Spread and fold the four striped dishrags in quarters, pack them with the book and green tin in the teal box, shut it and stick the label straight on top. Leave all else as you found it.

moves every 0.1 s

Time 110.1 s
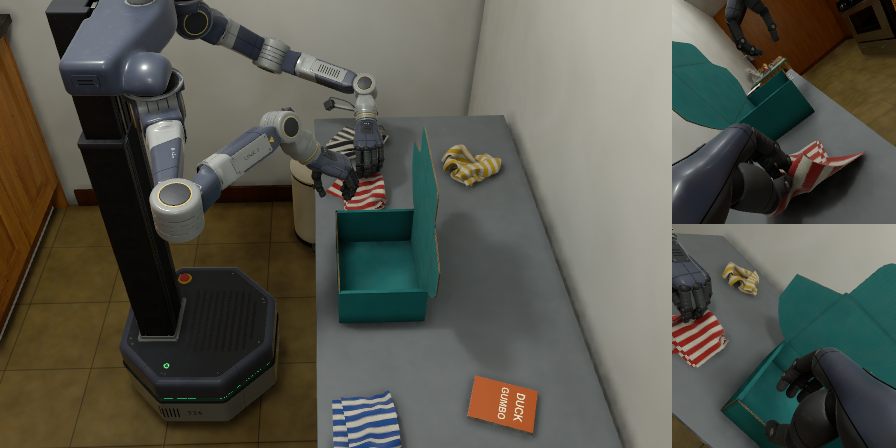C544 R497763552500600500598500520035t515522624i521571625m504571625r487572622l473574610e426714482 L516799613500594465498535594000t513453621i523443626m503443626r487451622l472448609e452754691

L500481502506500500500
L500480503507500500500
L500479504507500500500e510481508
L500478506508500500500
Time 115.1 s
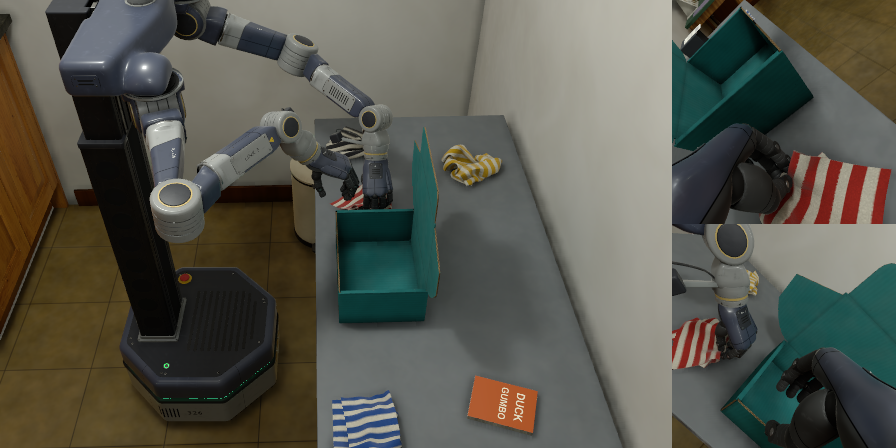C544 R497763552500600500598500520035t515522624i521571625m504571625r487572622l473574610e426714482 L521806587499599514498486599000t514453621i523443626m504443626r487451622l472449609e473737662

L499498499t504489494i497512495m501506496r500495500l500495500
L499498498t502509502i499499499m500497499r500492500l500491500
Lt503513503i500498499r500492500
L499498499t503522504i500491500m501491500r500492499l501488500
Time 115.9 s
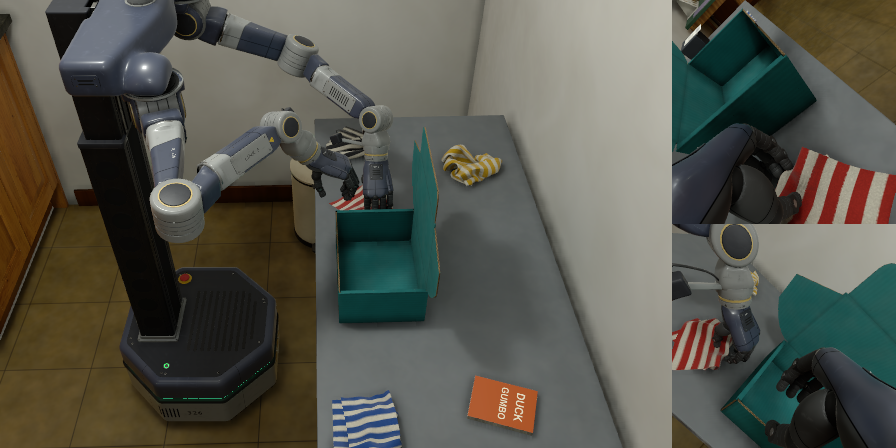C544 R497763552500600500598500520035t515522624i521571625m504571625r487572622l473574610e426714482 L521806585499599514498486599029t515475624i521431625m504432625r487433622l472430609e473737660

Lt500501500
hold
hold
hold
L498495500
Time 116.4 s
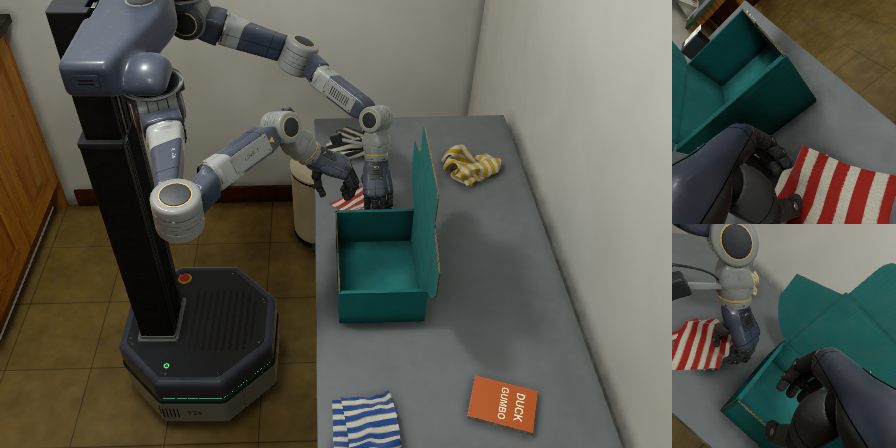C544 R497763552500600500598500520035t515522624i521571625m504571625r487572622l473574610e426714482 L521805585499599514498486599031t515476624i521430625m504430625r487430621l473428609e473737660

L498491501499500500500
L499487502498500499500
L500484503497500499500
L499482503497500500500e502494509
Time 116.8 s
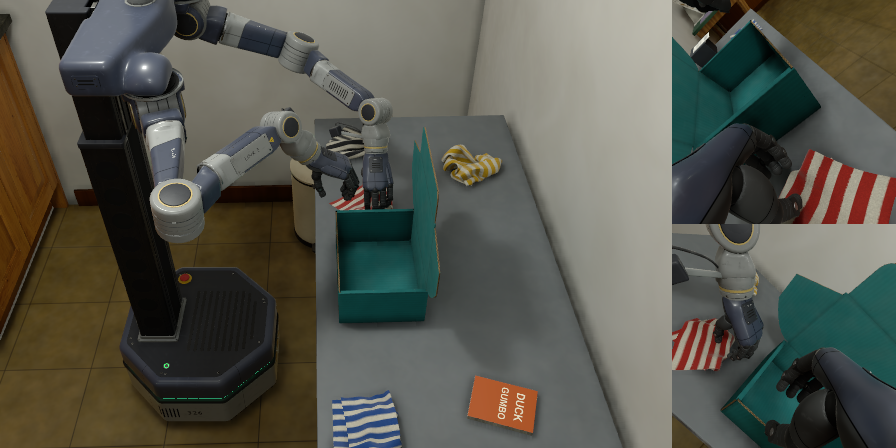C544 R497763552500600500598500520035t515522624i521571625m504571625r487572622l473574610e426714482 L521799585500599510498490599031t515476624i521430625m504430625r487430621l473428609e473736663

L498482504497499500500e502493511
L496483507496496500500
L494485511496493500500
L491487515496489500500
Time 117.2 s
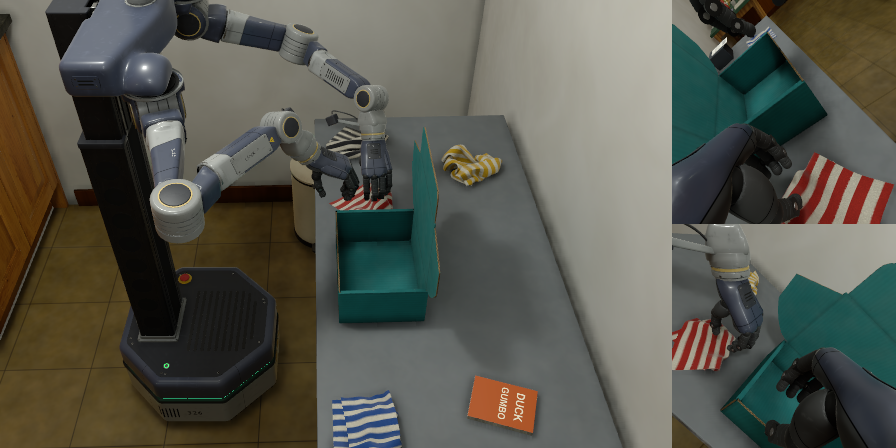C544 R498763552500600500598500520035t515522624i521571625m504571625r487572622l473574610e426714482 L519792588500600505490495599031t515476624i521430625m504430625r487430621l473428609e473734671

L488488518497486499500
L487490520497484499500
L486492520497482500500
L486494520498483500500e488498528
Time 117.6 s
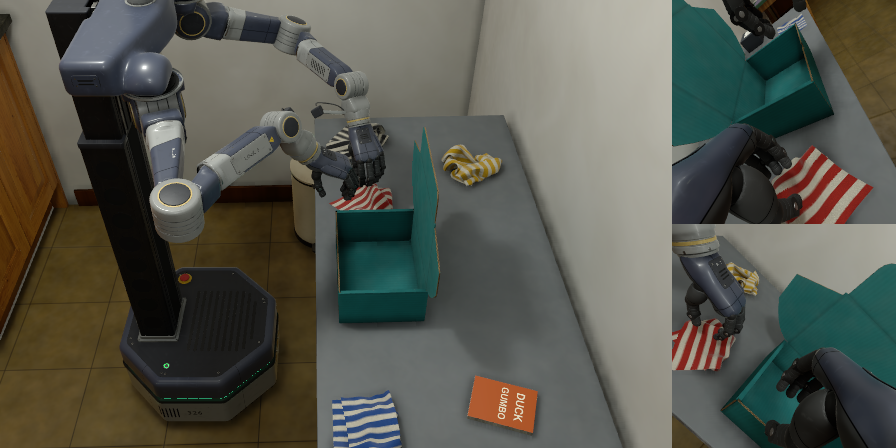C544 R497763552500600500598500520035t515522624i521571625m504571625r487572622l473574610e426714482 L514789596500600500465500594031t515476624i521430625m504430625r487430621l473428609e467736687

L486496519499484500500
L487498517500485500500
L487500516500486501500
L487502517500486501500
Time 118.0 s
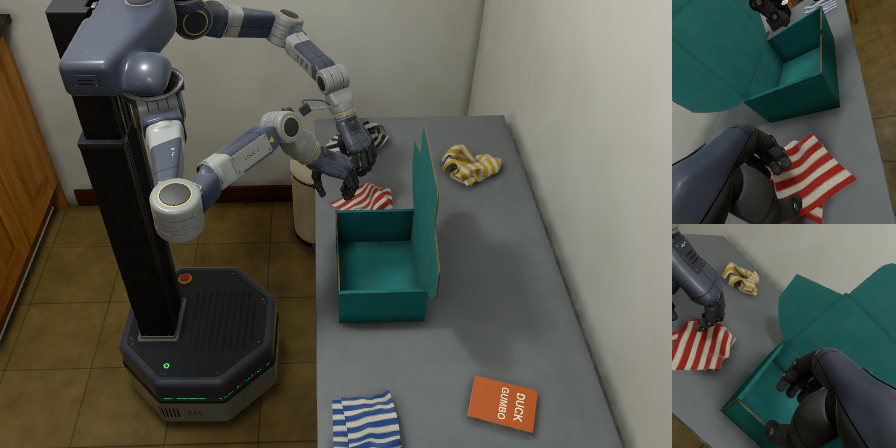C544 R497763552500600500598500520035t515522624i521571625m504571625r487572622l473574610e426714482 L508788604500600500445500583031t515476624i521430625m504430625r487430621l473428609e462736696

L486503517500486500500
L486503516500486500500
L486504515500487500500e487507510
L488505514501489500500
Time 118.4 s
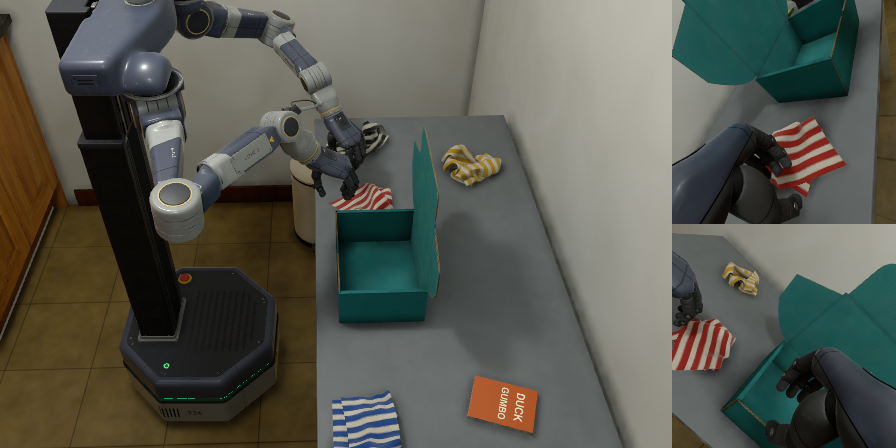C544 R497763552500600500598500520035t515522624i521571625m504571625r487572622l473574610e426714482 L503790611501600500429501570031t515476624i521430625m504430625r487430621l473428609e455740702

L490505512500491500500
L492504509500493500500
L494503506500495500500
hold
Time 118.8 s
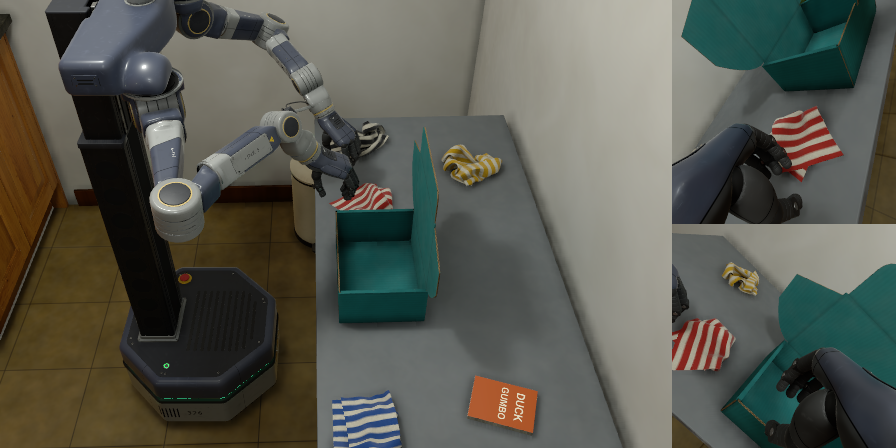C544 R497763552500600500598500520035t515522624i521571625m504571625r487572622l473574610e426714482 L500792614501600499422501563031t515476624i521430625m504430625r487430621l473428609e450743705

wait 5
L499500500
hold
hold
hold
L498500497500496501500
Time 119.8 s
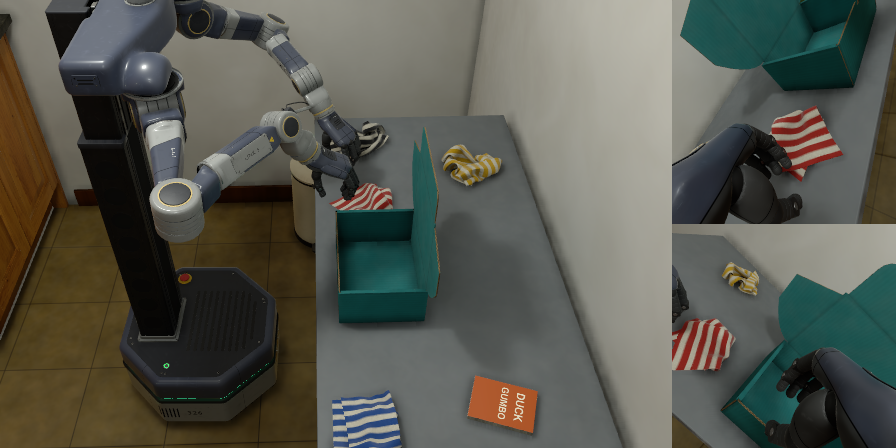C544 R497763552500600500598500520035t515522624i521571625m504571625r487572622l473574610e426714482 L500792614501600500422501563031t515476624i521430625m504430625r487430621l473428609e450743705

L497501493500492501500t500499500r500501500
L497502487500489500500i500501500m500501500
L498503484500486499500i500499500m500501500l500501500
L497506483501485500500t500495500i500502500
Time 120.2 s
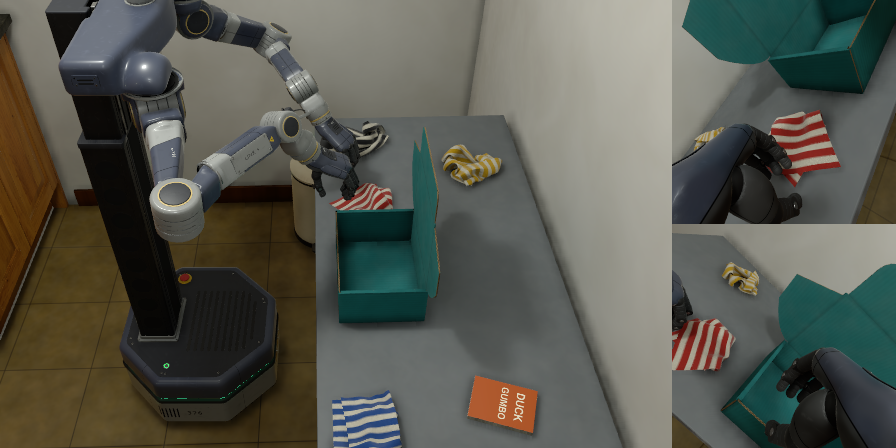C544 R497763552500600500598500520035t515522624i521571625m504571625r487572622l473574610e426714482 L499793609500600500413500549030t515475624i521431625m504431625r487431621l473428609e452748698

L497508484501485500500t500499500m500501500r500501500e510511475
L498508485500486500500t500496499m500502499l500501500e508509477
L498509486500487500500t500502500m500501500
L499511488500488500500
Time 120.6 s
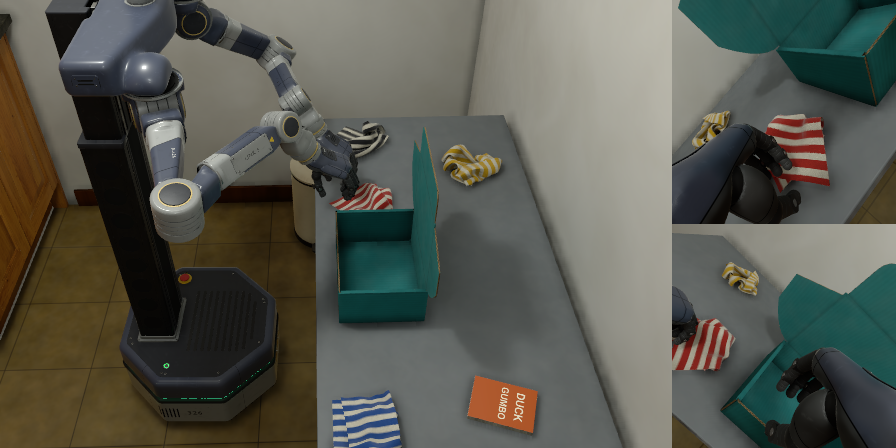C544 R498763552500600500598500520035t515522624i521571625m504571625r487572622l473574610e426714482 L498797602499600500404499529025t516472624i521432625m504432625r487431621l473429609e456753687

L499512489500490499500
L499513490500491499500
L499514492500492500500
L499512494500494500500
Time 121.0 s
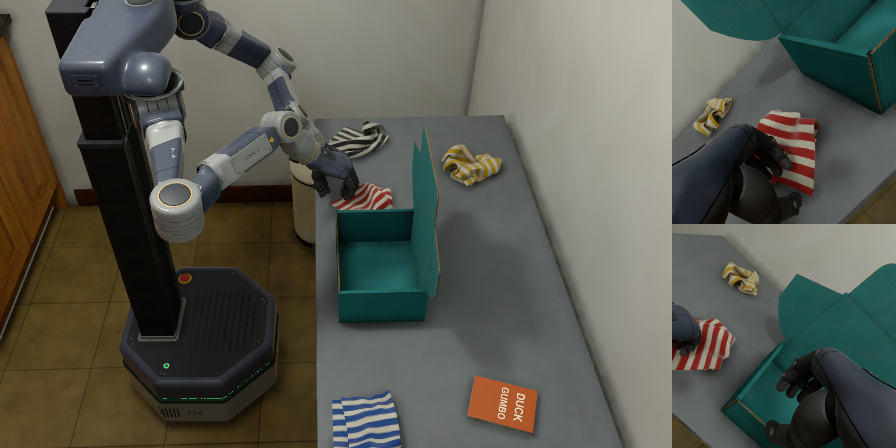C544 R497763552500600500598500520035t515522624i521571625m504571625r487572622l473574610e426714482 L498803597499600500401499515027t515474624i521432625m504432625r487431621l472429609e456757679

L499509496500496500500
hold
hold
hold
hold
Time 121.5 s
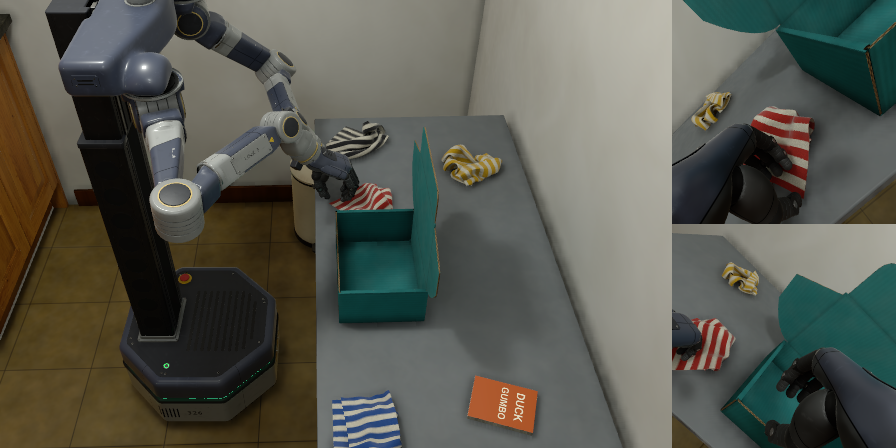C544 R497763552500600500598500520035t515522624i521571625m504571625r487572622l473574610e426714482 L498805596499600500401499511027t515474624i521432625m504432625r487431621l473429609e455758677

hold
L500499501
hold
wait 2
L499502501t500498500i500501500m500501500r500501500
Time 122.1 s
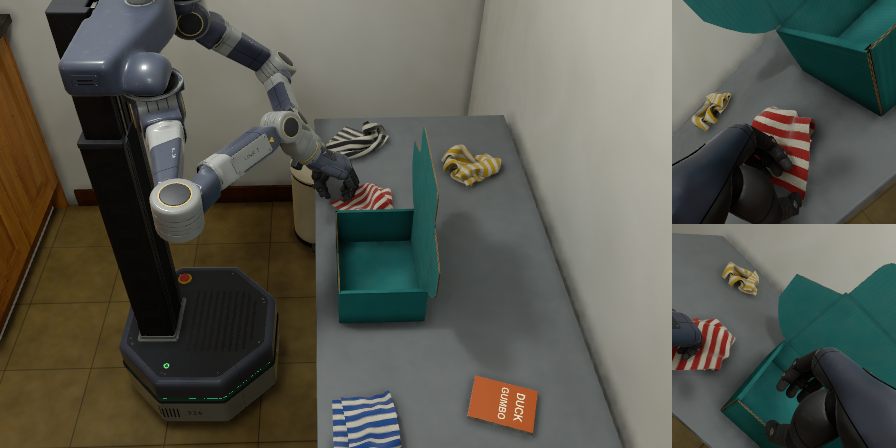C544 R497763552500600500598500520035t515522624i521571625m504571625r487572622l473574610e426714482 L499805596499600500401499511027t515474624i521432625m504432625r487431621l473429609e456758677

L500504500500499499500t500493499i500503500m500502500l500501500
L500506500500498499500t500498500i500501500m500501500e501500498
L499507500t500493498i500504499m500502499r500501500l500502500
L500506500500499500500t500503501i500499500m500501500l500501500
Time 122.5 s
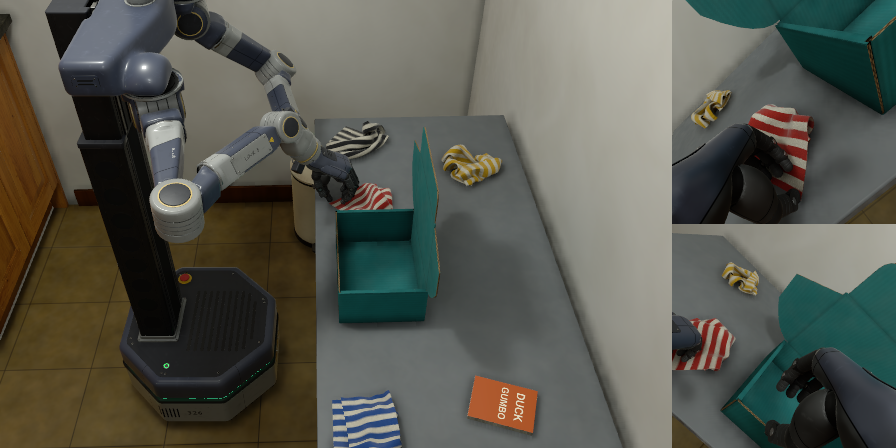C544 R497763552500600500598500520035t515522624i521571625m504571625r487572622l473574610e426714482 L499808596500600500400500510021t515470623i521435625m504434625r487433621l472431609e455758676

L500505499499498500500m500500501
hold
L499500501500500499500
hold
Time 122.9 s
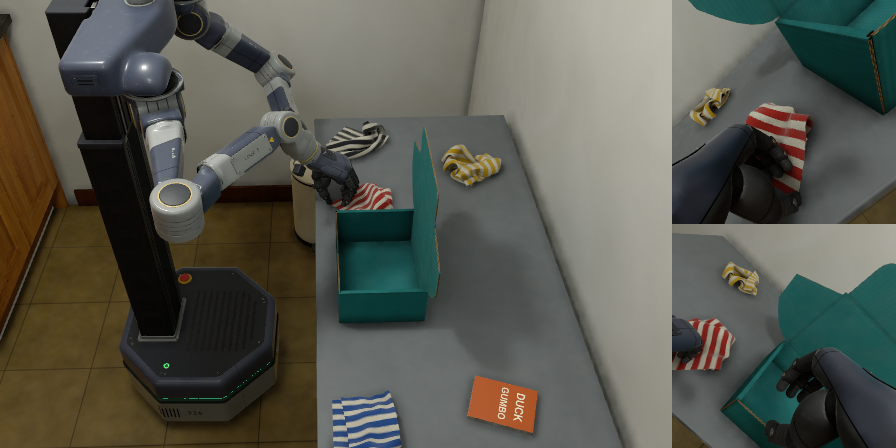C544 R497763552500600500598500520035t515522624i521571625m504571625r487572622l473574610e426714482 L499809596501600500400501508024t515473625i521434625m504434626r487433621l472431609e455759675

Lm500500499
hold
hold
hold
hold
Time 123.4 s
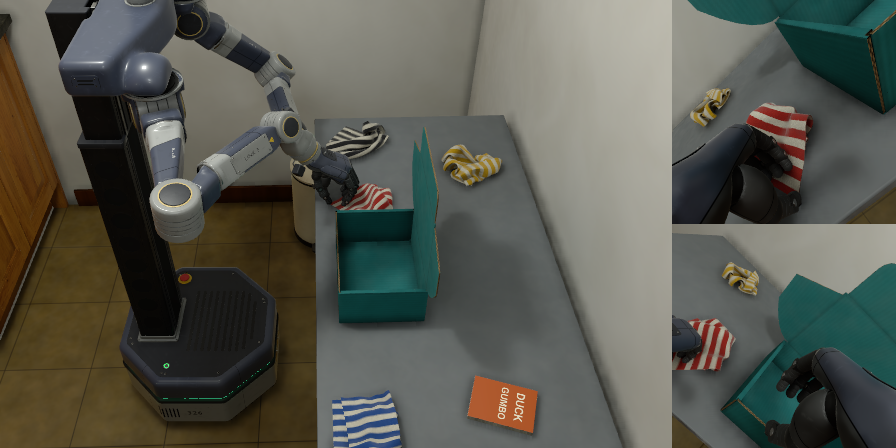C544 R497763552500600500598500520035t515522624i521571625m504571625r487572622l473574610e426714482 L499809596501600500400501508024t515473625i521434625m504434625r487433621l472431609e455759676

L499501500
hold
L499501501
L499502501
hold
Lt500497500i500502501m500502501r500502500l500502500
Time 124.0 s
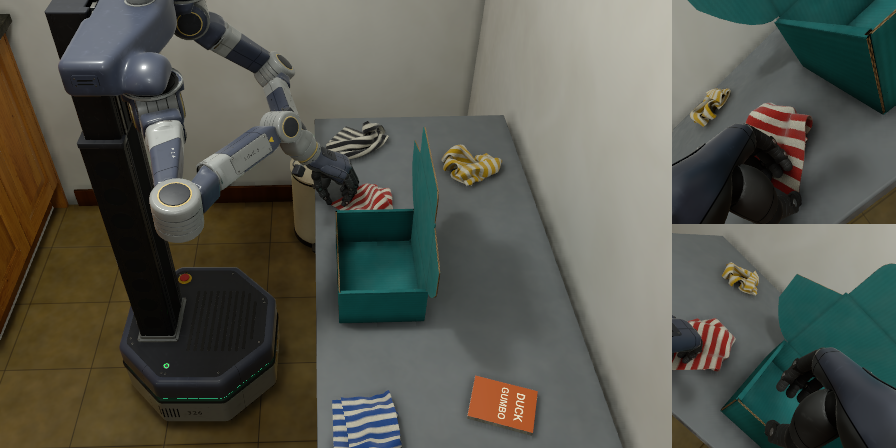C544 R497763552500600500598500520035t515522624i521571625m504571625r487572622l473574610e426714482 L499810596501600500400501508024t515473625i521434625m504434625r487433621l472431609e455759675

Lt501489497i500504499m500502499r500505500l500505500
Lt502478493i500509497m500505498r500505500l500505500
L498503501t502477492i500511496m500506498r500505500l500505500
Lt502482493i500510497m500505499
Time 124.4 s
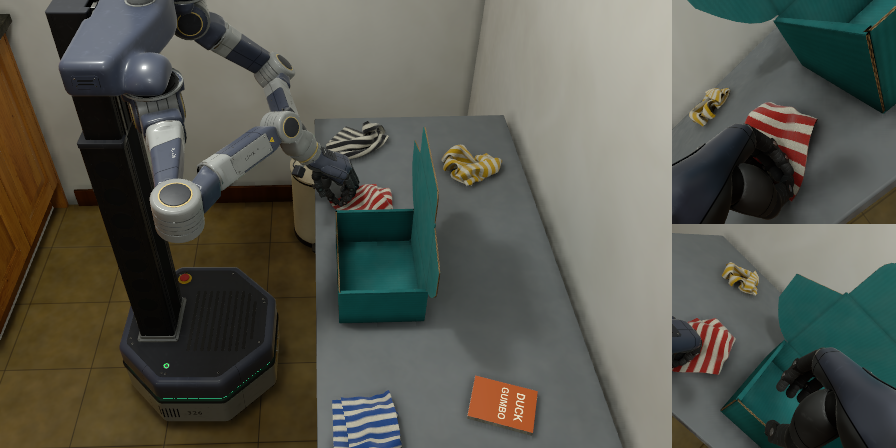C544 R498763552500600500598500520035t515522624i521571625m504571625r487572622l473574610e426714482 L499810596501600500400501508000t517452619i521442623m504440623r487439621l472437609e455759675

Lt502484492i500510497m500505499
Lt501488494r500502500l500502500
L499500501t499513505i500495502m500497502
Lt500503502i499502500m500499501r500502500l500502500
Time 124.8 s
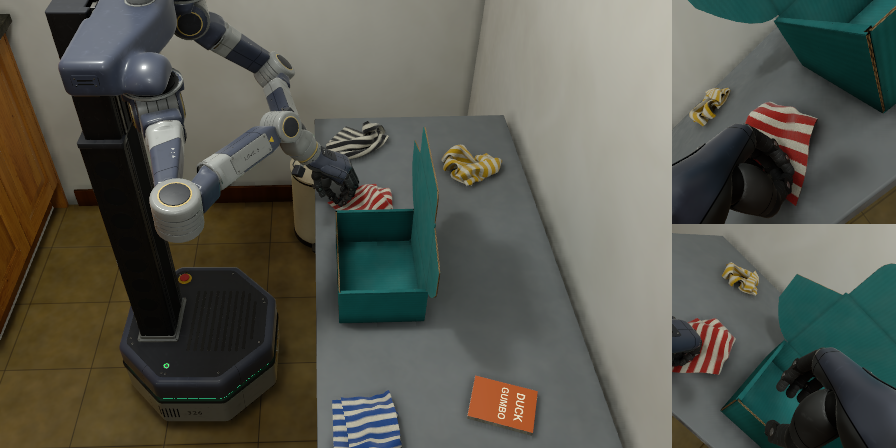C544 R497763552500600500598500520035t515522624i521571625m504571625r487572622l473574610e426714482 L499810596501600500400501508000t516454620i521442623m504442624r487441621l472439609e455759676

Lt502491497i499508498m500503500r500502500l500502500
Lt502482491i499510496m501505498
Lt502484492m501505498r500502500l500502500
L499500501t499517505i500495502m500494502r500495500l500495500
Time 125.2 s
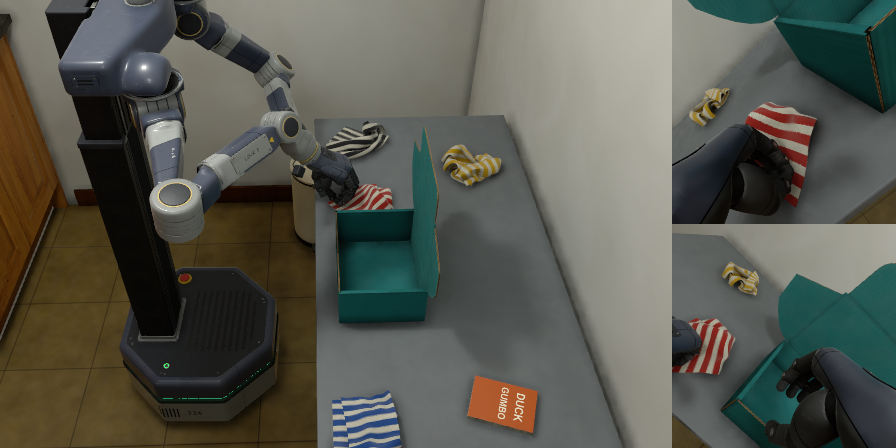C544 R497763552500600500598500520035t515522624i521571625m504571625r487572622l473574610e426714482 L499810596501600500400501508000t515451619i520443623m505445623r487443621l472442609e455759675

Lt500516506i501496503m499495503r500496500l500496500
L500501501i501496503r500497500
L500502501i501495502
Lt500504501
Lt500503501i500495502m500500501r500501500l501501500
L499502501t499504501
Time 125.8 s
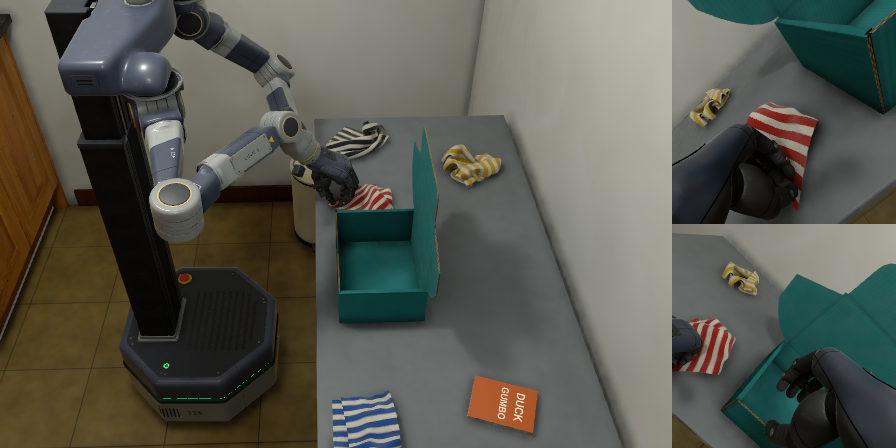C544 R497763552500600500598500520035t515522624i521571625m504571625r487572622l473574610e426714482 L499810596501600500400501508007t515463624i521442625m504441625r487440621l472438609e455759675

Lt499500500i500498501r500505500l500506500
Lt500494498i500502499m500502499r500507500l500507500
L499502501t501489497i500505498m500503499
Lt502486495i500507497m500504498
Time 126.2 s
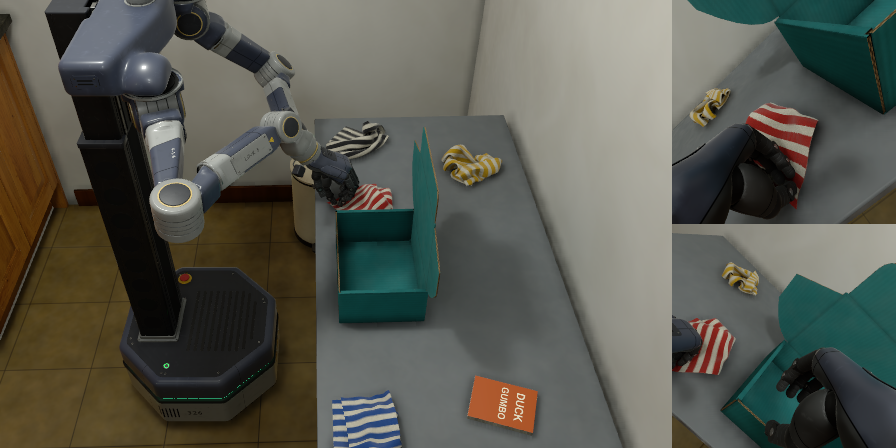C544 R498763552500600500598500520035t515522624i521571625m504571625r487572622l473574610e426714482 L499810596501600500400501508000t515459623i521445624m504443625r487446621l472444609e455759675

Lt502485494i499508497m501504498
L498501501t502484492i499509496m501504498
L499499501t500508503i500498501m500497502r500498500l500498500
Lt501500501i500502500m500499501r500501500l500501500
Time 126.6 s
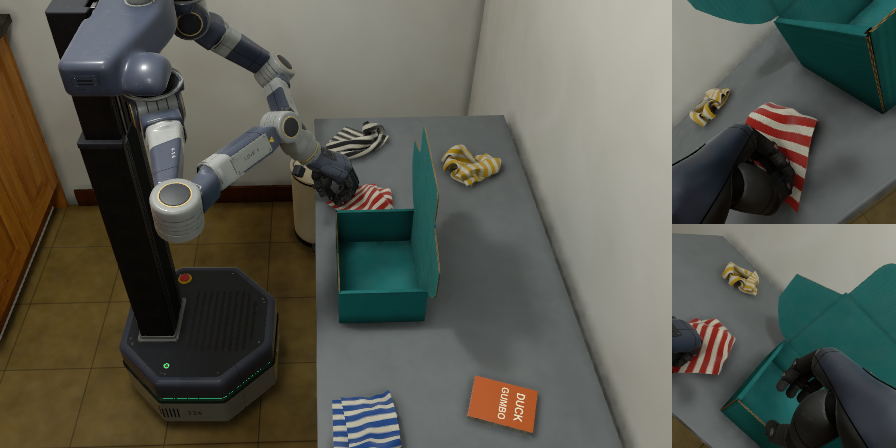C544 R497763552500600500598500520035t515522624i521571625m504571625r487572622l473574610e426714482 L499810596501600500400501508000t515454621i521445624m504446624r487447621l473445609e455759675

Lt502491496i500507497m500502499
Lt503481492i499511496m500505498r500502500l500502500
Lm500505498
Lt503485493r500501500l500501500
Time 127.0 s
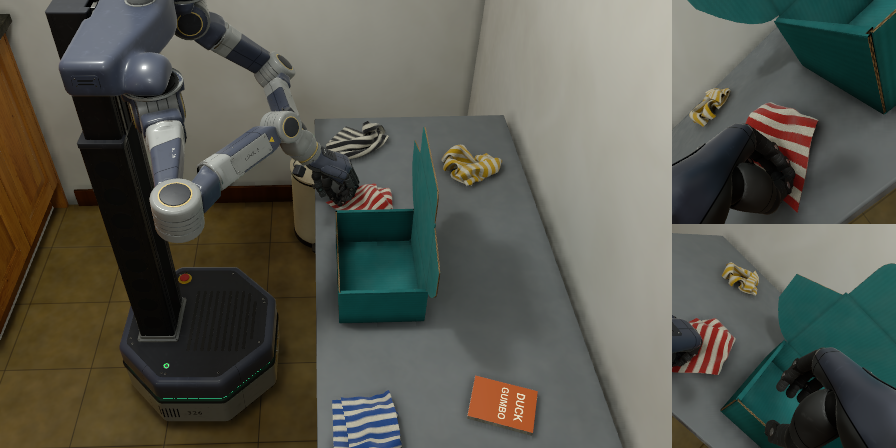C544 R497763552500600500598500520035t515522624i521571625m504571625r487572622l473574610e426714482 L499810596501600500400501508000t515453621i520445625m504447623r487448621l472446609e455759675

L499499501t503490495i500508496m500502499r500499500l500499500
L499498501t501500500i500503499m500499501r500497500l500497500
L499496501t501509503i501499501m500496502r500495500l500495500
L499495501t500510503i500498501r500495500l500495500
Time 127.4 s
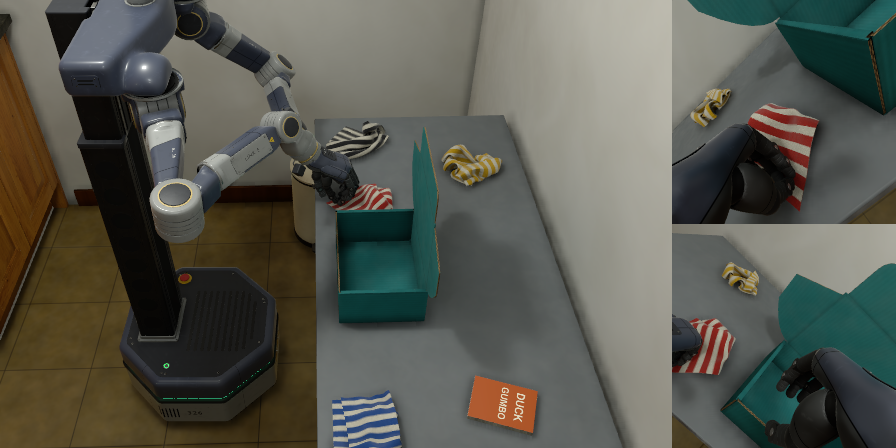C544 R498763552500600500598500520035t515522624i521571625m504571625r487572622l473574610e426714482 L499809596501600500400501508000t515458623i521444625m504445625r487445621l472443609e455759675

L499495501500500499500
L499495500t500505501i500498500m500498500r500497500l500497500
L499496500500500499500t500505500i500496500m500496500r500496500l500496500
L499496501t500502500i500498500m500498500r500498500l500498500
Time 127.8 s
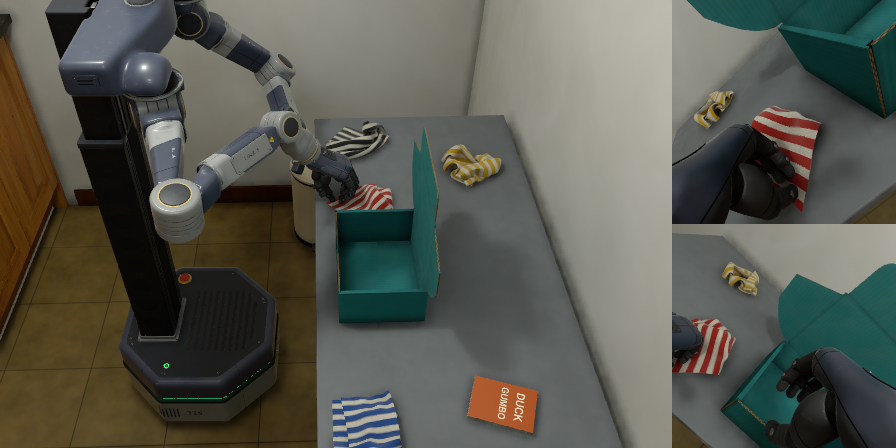C544 R497763552500600500598500520035t515522624i521571625m504571625r487572622l473574610e426714482 L499807595502600500400502508010t515465624i521441625m504441625r487440621l472438609e455759675

L498497502499500498500t500509500i500491500m500491500r500491500l500492500
L498498502t500502500i500498500m500498500r500498500l500498500
L497500502500500498500t500509500i500491500m500491500r500491500l500491500
Lt500507500i500493500m500493500
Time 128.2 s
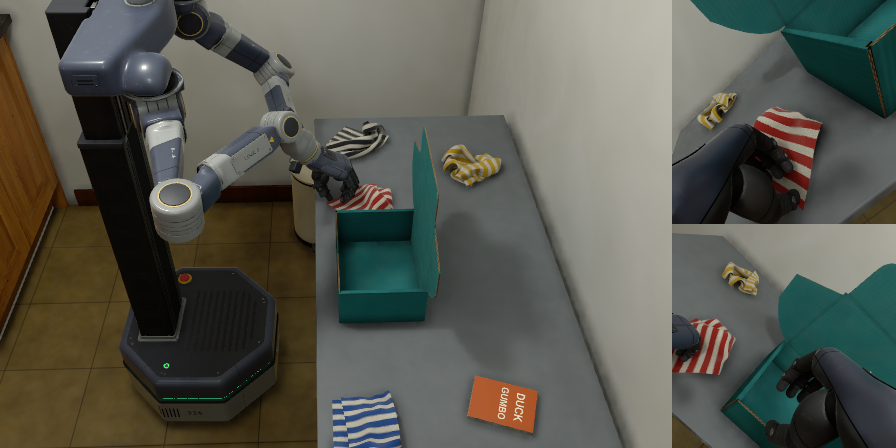C544 R497763552500600500598500520035t515522624i521571625m504571625r487572622l473574610e426714482 L499807596505600500400505508024t515472624i521434625m504434625r487433621l472431610e454759676

L498500502
L499500502
hold
L499500501
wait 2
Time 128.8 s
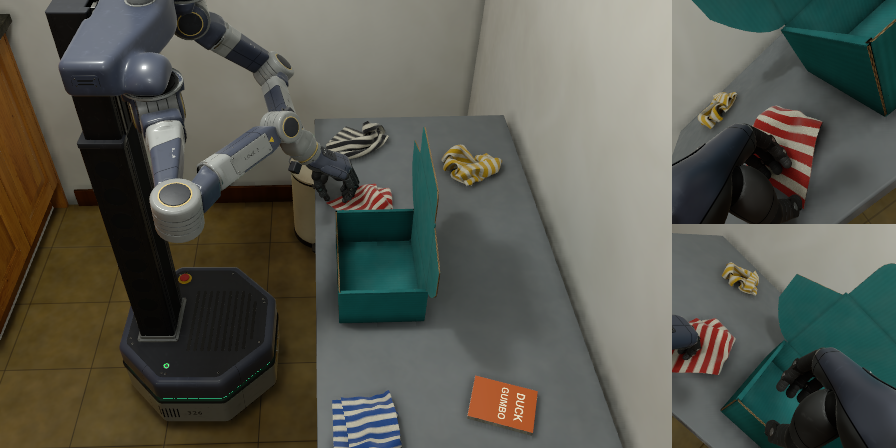C544 R497763552500600500598500520035t515522624i521571625m504571625r487572622l473574610e426714482 L499807596505600500400505508032t515477624i521430625m504429625r487429621l472427609e454759677

L499502501
L500504501
L500505501
L500505501500500499500
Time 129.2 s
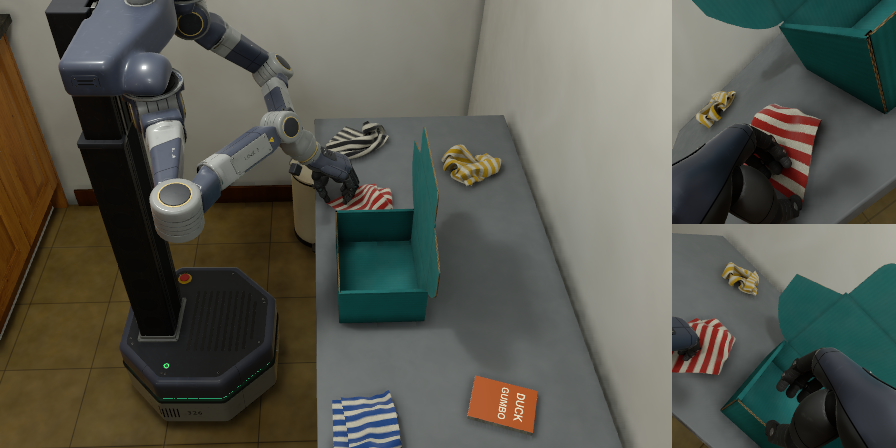C544 R497763552500600500598500520035t515522624i521571625m504571625r487572622l473574610e426714482 L499809596505600500400505508032t515477624i521430625m504429625r487429621l472427609e453760677

hold
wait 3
L499501500t501500500
L499502500
L499502501
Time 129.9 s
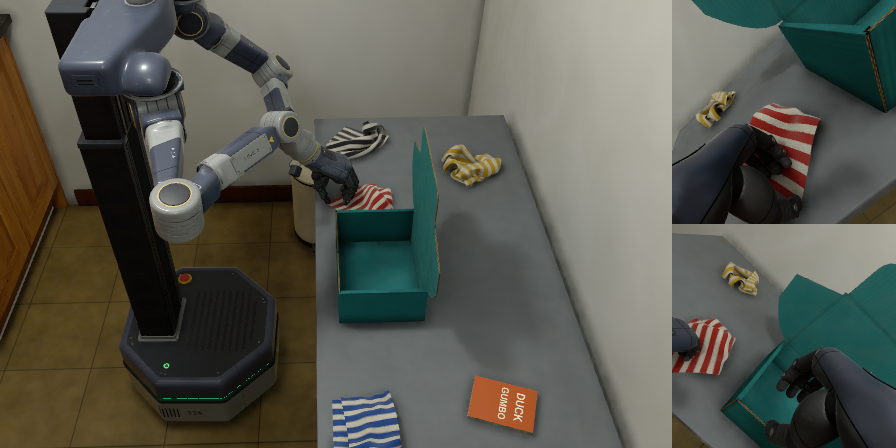C544 R497763552500600500598500520035t515522624i521571625m504571625r487572622l473574610e426714482 L499809596505600500400505508033t514477624i521430625m504429625r487429621l472427609e453760676

hold
hold
Lt501495499i500503499m500501499r500506500l500506500
Lt502484496i500509498m500504499
Lt503474492i500514496m500507498
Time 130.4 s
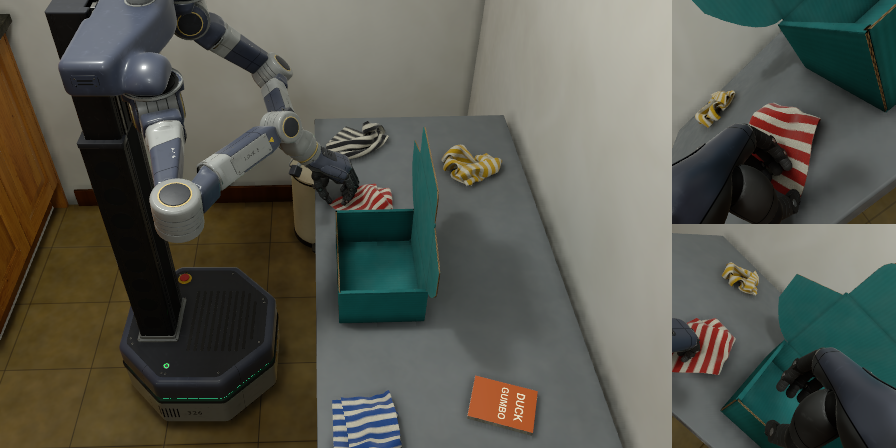C544 R497763552500600500598500520035t515522624i521571625m504571625r487572622l473574610e426714482 L499810596505600500400505508018t516467622i521436624m504432624r487434621l472433609e453760677

Lt503475491i500513496m500508498r500502500
L499501501t499512504i500494502m500499501r500497500l500497500
hold
L499501500t498516506i500494503m500498502r500500501l501500500
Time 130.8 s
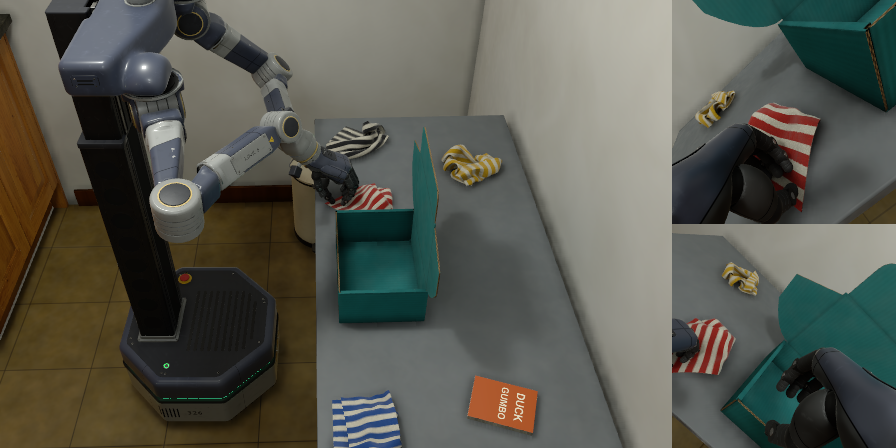C544 R497763552500600500598500520035t515522624i521571625m504571625r487572622l473574610e426714482 L499810596506600500400506508017t516466623i521434625m504433625r487432621l472431609e453760677

Lt499509502r500502500l500501500
Lt499504501r500505500l500505500
L498503501t501491498i500506498m500503499r500505500l500505500
Lt502479493i499513496m500506498
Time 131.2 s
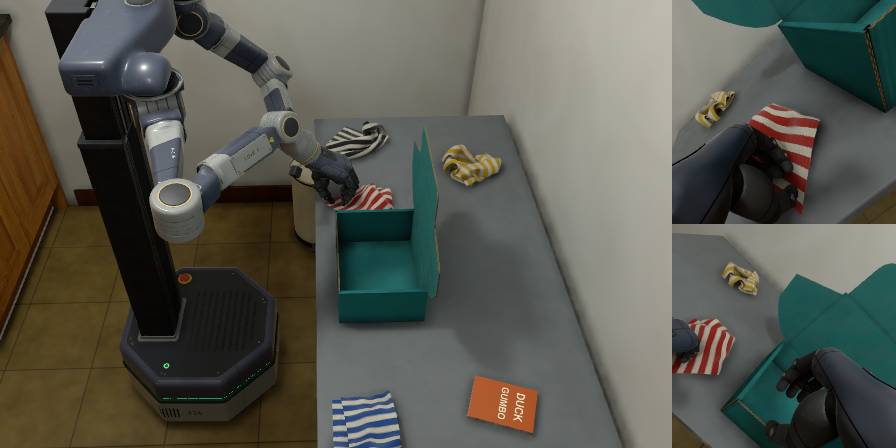C544 R497763552500600500598500520035t515522624i521571625m504571625r487572622l473574610e426714482 L499810596505600500400505508011t515462622i521438625m504436625r487438622l472436609e453760676

Lt503473489i499515495m500507497
L499501501t503475487i499514494m500508497r500502500l500502500
Li500513495m500506498r500503500l500502500
L499499501t500517507i501497502m500498503r500501500l500501500
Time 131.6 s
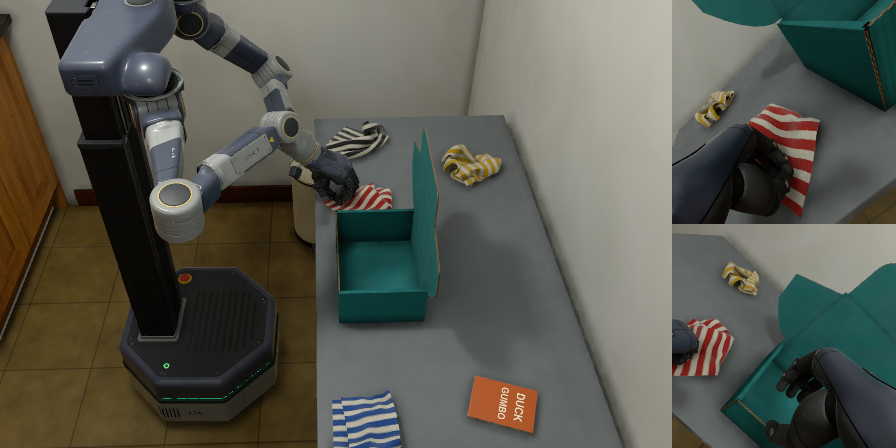C544 R497763552500600500598500520035t515522624i521571625m504571625r487572622l473574610e426714482 L499810596506600500400506508000t515448617i521442623m504443622r487441622l472438609e453760676

Lt501508504i500499500m500497502r500502500l500502500
Lt502493497i499508497m500502500r500503500l500503500
Lt504473486i499515494m500507497l500503500
Ll500502500
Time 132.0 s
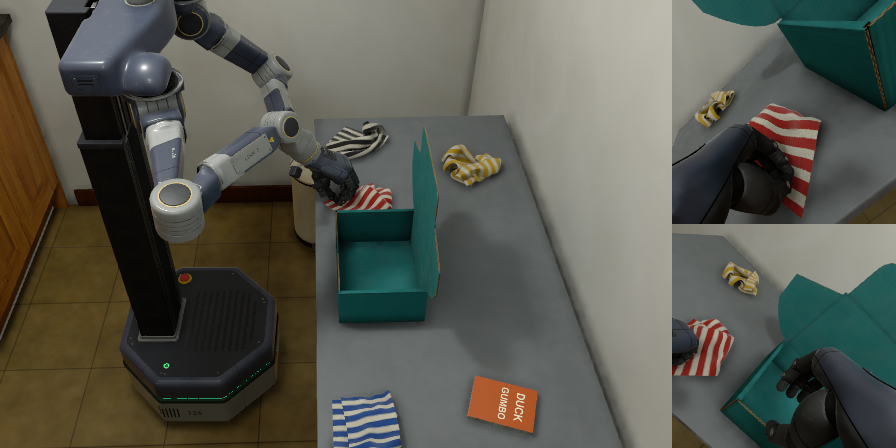C544 R498763552500600500598500520035t515522624i521571625m504571625r487572622l473574610e426714482 L499810596505600500400505508000t515450619i521443624m504445623r487443622l472441609e453760676

Lt499515505i501497502m500496502r500499500l500499500
Lm500495503r500496500l500496500
L499501501i500497502
L499502500t500508502
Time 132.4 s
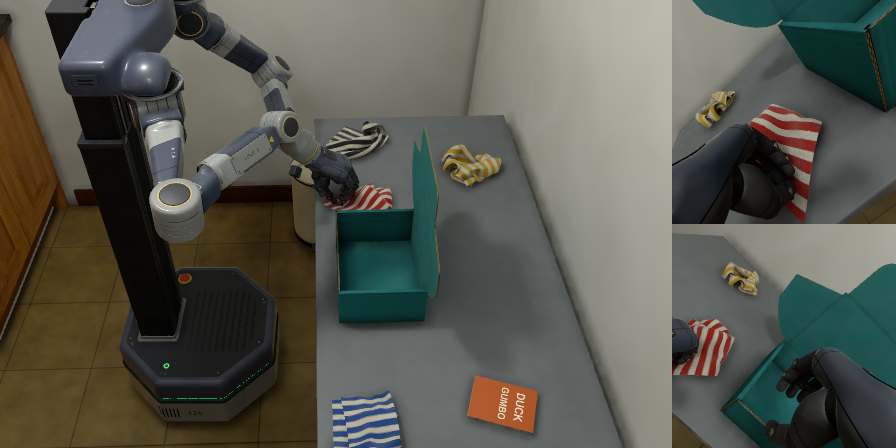C544 R497763552500600500598500520035t515522624i521571625m504571625r487572622l473574610e426714482 L499810596506600500400506508004t515460623i521441625m504441625r487440622l472438609e453760676

Lt500508502i500498501
L499503501r500501500l500501500
Lt500508502
Li500499500m500500501r500502500l500502500
Lt500502501i500502500m500501500r500506500l500506500
L498503501t501496499i500504499m500502499
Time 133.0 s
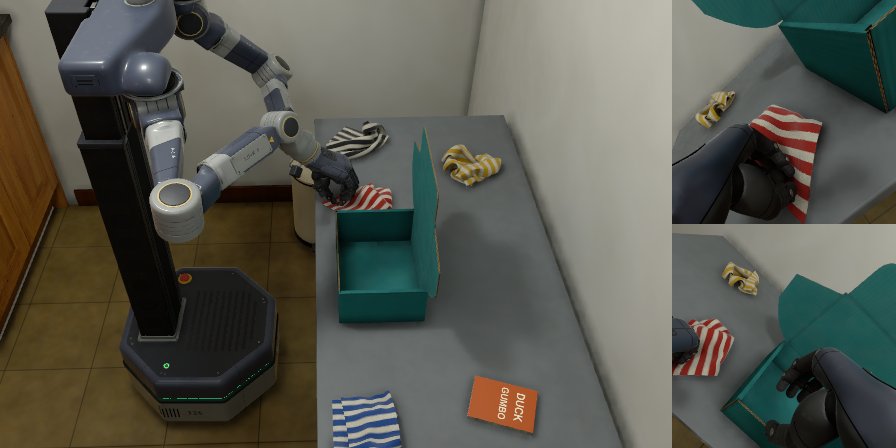C544 R497763552500600500598500520035t515522624i521571625m504571625r487572622l473574610e426714482 L499810596506600500400506508005t515462623i521442625m504442625r487444622l472442610e453760676

Lt501491498i500507498m500503499
Lt501493498r500502499l501502500
Lt501493497i499505498m500502499r500502500l500502500
Lt501495499r500502500
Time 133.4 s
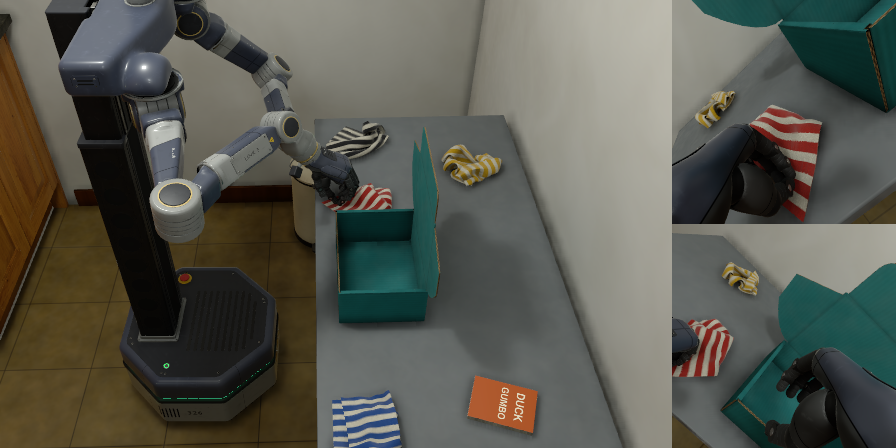C544 R498763552500600500598500520035t515522624i521571625m504571625r487572622l473574610e426714482 L499810596506600500400506508000t515456622i521446624m504445624r487447622l472445610e453760676

Lt501495498i500504499m500501500
L498503501t501492497i500506498m500502500
Lt500503502i500500501m500501501r500505500l500505500
Lt500503503i500502501m500503501
Lm500503501
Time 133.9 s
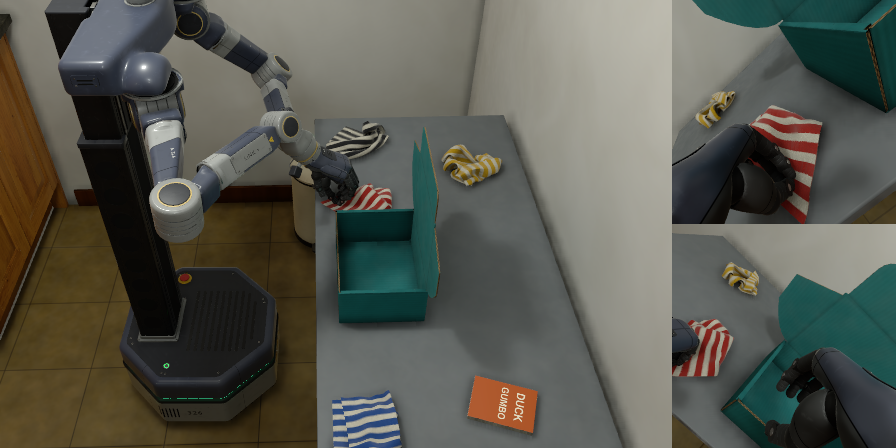C544 R497763552500600500598500520035t515522624i521571625m504571625r487572622l473574610e426714482 L499810596506600499401506508000t515456623i521446625m504446625r487452622l472450610e453760676

Lt500499501i500504500m500504500
L498504501t500497501i500506499m500505500
L498503501m500505500
Lt501495499m500502499
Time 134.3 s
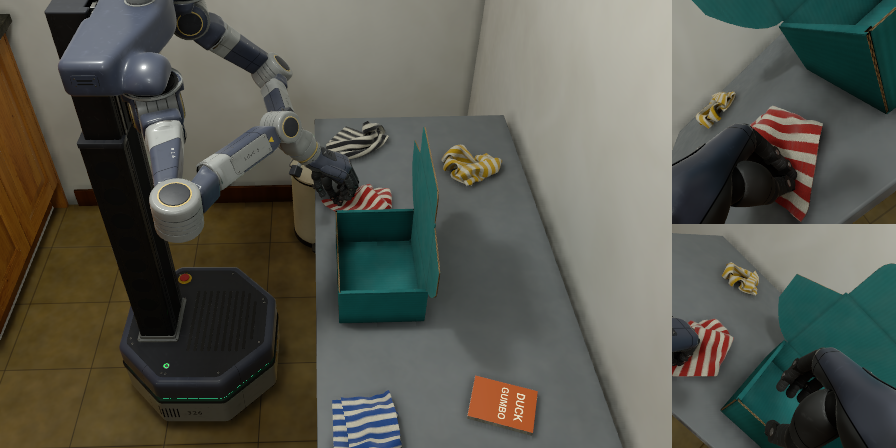C544 R497763552500600500598500520035t515522624i521571625m504571625r487572622l473574610e426714482 L500809596506600499401506508000t515455625i522446627m504451626r487453622l472451609e453760676

Lt503479491i498517493m501507496
Lt505465482i497524489m501511495
L498503501t506460477i496527487m502513494
Lm502511494
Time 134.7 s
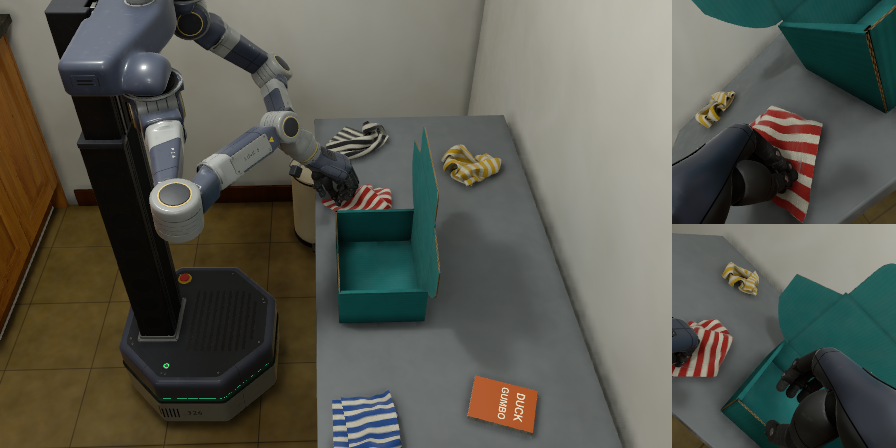C544 R497763552500600500598500520035t515522624i521571625m504571625r487572622l473574610e426714482 L499810596506600500400506508000t513449623i522449626m502454625r487453622l472451609e453760676

Li496526487
hold
hold
Lm501511494
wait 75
L499499501t506467481i496523488m501510495
